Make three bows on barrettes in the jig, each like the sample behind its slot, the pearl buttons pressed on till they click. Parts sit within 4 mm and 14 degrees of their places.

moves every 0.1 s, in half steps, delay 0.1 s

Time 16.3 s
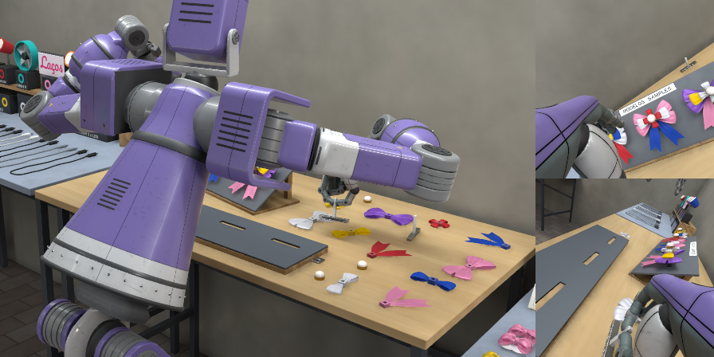C518 R542652660488598485422500563000t518536606i520553608m506544563r490543556e580604580 L439609726500600500438500421096t515512623i521394624m504394625r487393622e371608685

R382496522491500508500e490504562
R381496523492498507500e486506567
R382498522492498507500
R385496522492500507500
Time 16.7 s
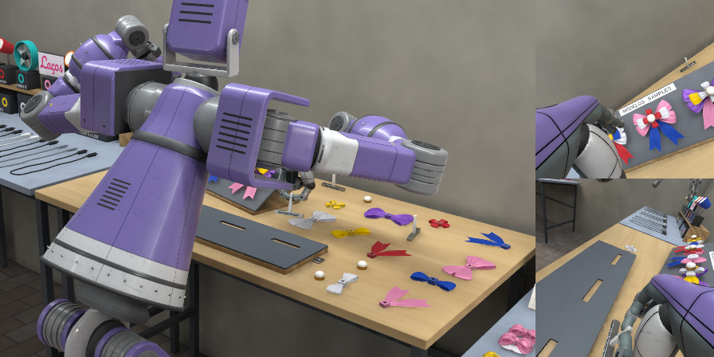C518 R516651664483596478421501562000t518536606i520553608m506544563r490543556e578606594 L439609726500600500438500421096t515512623i521394624m504394625r487393622e371608685

R389500520491500508500
R405504517493500509500
R427512514496500505500e475510548
R456518508
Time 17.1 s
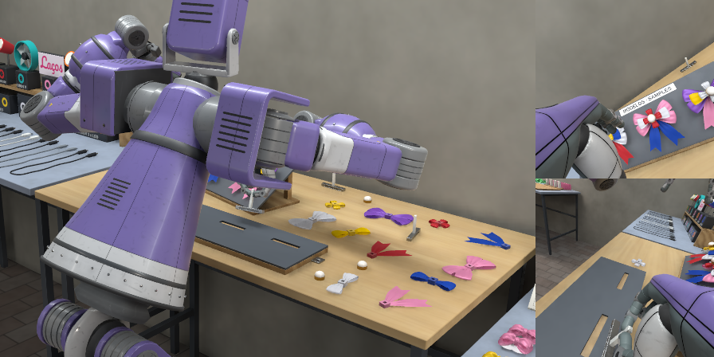C518 R494652668479594472421500562000t518536606i520553608m506544563r490543556e571609609 L439609726500600500438500421096t515512623i521394624m504394625r487393622e371608685

R481522504
R496514500
R500506500501500502500
hold
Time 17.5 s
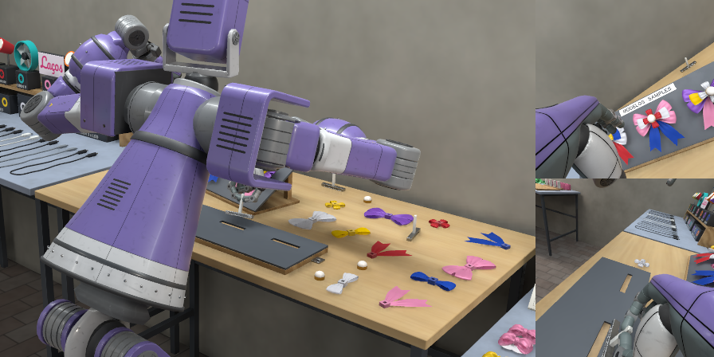C518 R489655669478594472421500562000t518536606i520553608m506544563r490543556e569611613 L439609726500600500438500421096t515512623i521394624m504394625r487393622e371608685

hold
R490502492499508498500
R484506484497516495500
R481508484497516495500
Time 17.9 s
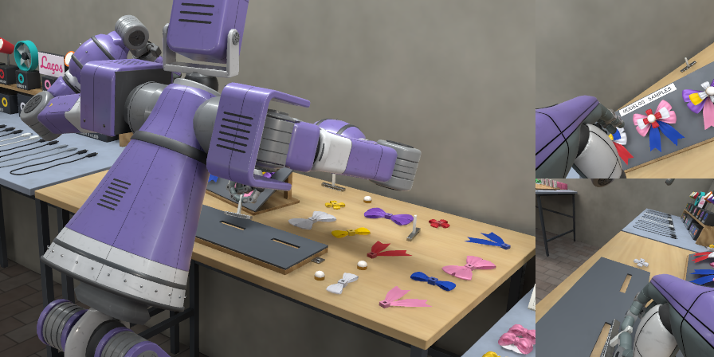C518 R488656667478594472425502566000t518536606i520553608m506544563r490543556e569611612 L439609726500600500438500421096t515512623i521394624m504394625r487393622e371608685

R485510486498512497500
R490510492499508498500
R498510497
R501508502
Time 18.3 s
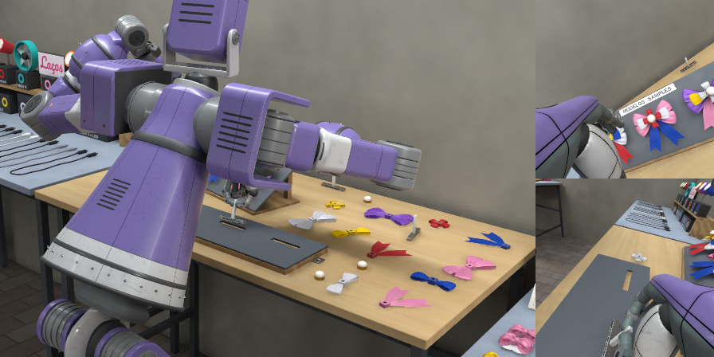C518 R486658665478594473429504571000t518536606i520553608m506544563r490543556e569611612 L439609726500600500438500421096t515512623i521394624m504394625r487393622e371608685

R502506503
R501504502
R501502502502498496500
R499500498511498491500
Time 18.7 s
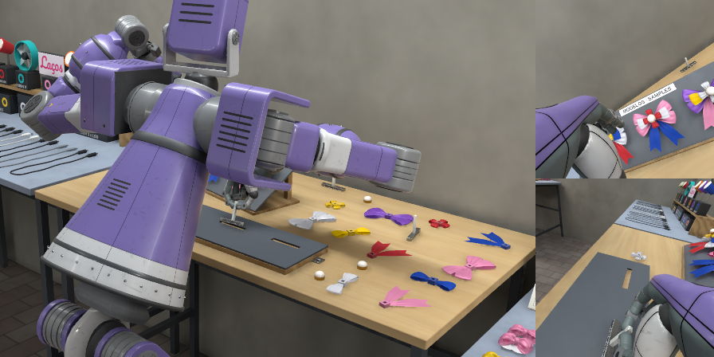C518 R486659666478594473429504571000t518536606i520553608m506544563r490543556e569612612 L439609726500600500438500421096t515512623i521394624m504394625r487393622e371608685

R494498494520498486500
R492498491524496481500
R490500492526496477500e499484510
R490500495527496479500
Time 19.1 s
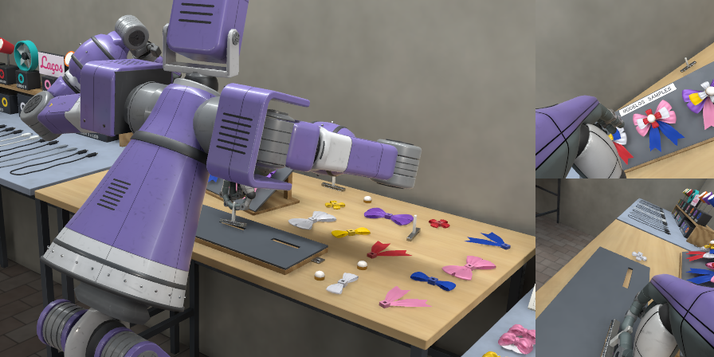C518 R485659665490599486428502569000t518536606i520553608m506544563r490543556e569610612 L439609726500600500438500421096t515512623i521394624m504394625r487393622e371608685

R488500496527496486500
R494504494522498498500
R503506493519500508500
R506506494513500511500
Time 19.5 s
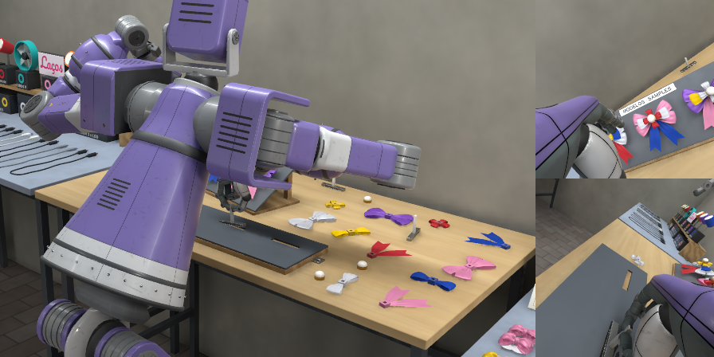C518 R484659664496600506427493568000t518536606i520553608m506544563r490543556e570612610 L439609726500600500438500421096t515512623i521394624m504394625r487393622e371608685

R504504495507500508500
R502502499503500505500
hold
hold
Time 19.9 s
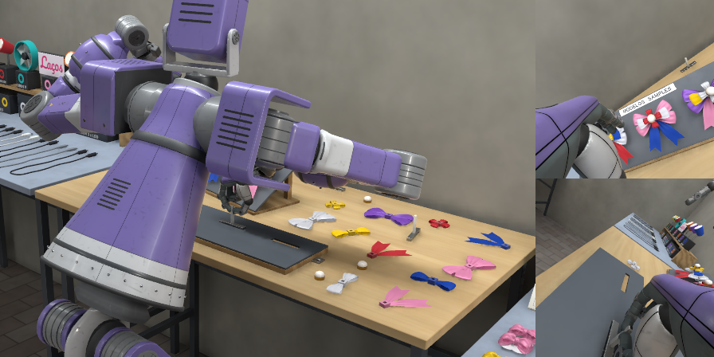C518 R484660664491599510427487567000t518536606i520553608m506544563r490543556e571614606 L439609726500600500438500421096t515512623i521394624m504394625r487393622e371608685

R500500500
Rt502508497i501492495
Rt500503499i500497498
Rt500499500i500501500
Rt500498500
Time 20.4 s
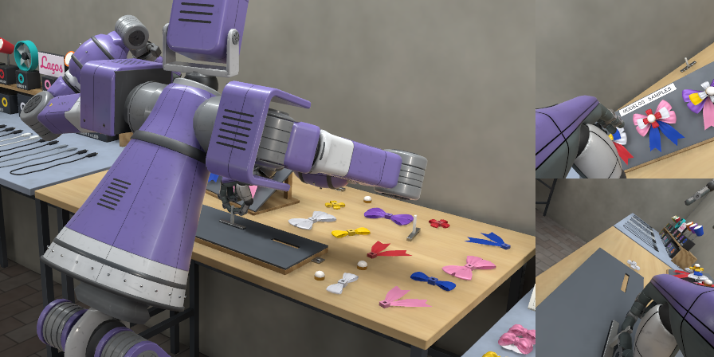C518 R484660664491599509427487567000t517536606i519553608m506544563r490543556e571614606 L439609726500600500438500421096t515512623i521394624m504394625r487393622e371608685

Rt500498500i500502500
Rt500497500i500503500
Rt500494501i499507500m500500502r500499502
Rt500492501i499511499m500499506r500499505
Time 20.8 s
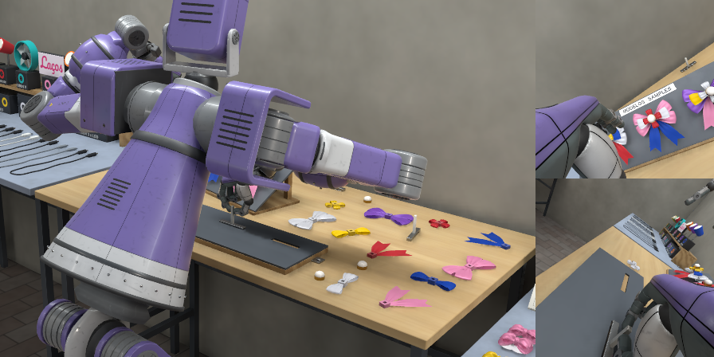C518 R484660664491599509427487567004t517532606i519557608m506544563r490542556e571614606 L439609726500600500438500421096t515512623i521394624m504394625r487393622e371608685

Rt500495500m500498507r500498506
Rt500499500i499505500m500499507r500498506
Rm500500505r500499505
Rm500501504r500500504
